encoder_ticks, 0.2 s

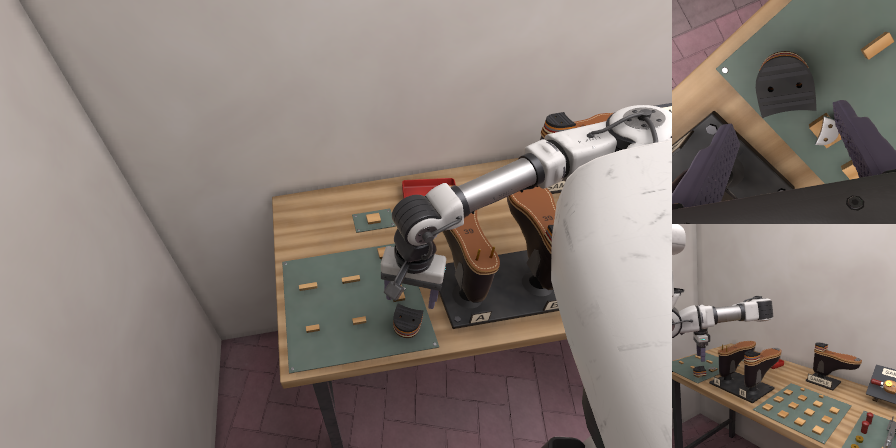R joints 19 96 -100 131 -92 79 -55, 494 257 109, 0 0 -100, 23 97 0, 74. Torso joints 677. Base. Camera 27 314 814, 69 11 -72, 7 -99 -9
2265,3137,913,3539,998,2947,1424,74,677,0,0,2048

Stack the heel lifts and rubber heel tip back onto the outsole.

2254,3113,867,3530,951,2924,1477,74,676,0,0,2048
